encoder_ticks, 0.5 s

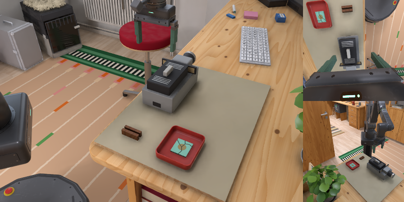R joints -10 37 74 -1 68 -32, 607 26 239, 0 -1 -100, -68 73 -1, 110. Torso joints 456. Base. Camera 366 -717 642, 22 74 -63, 95 -30 -2
1930,2472,2892,2037,2827,1684,110,456,0,0,2048

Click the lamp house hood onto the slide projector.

done
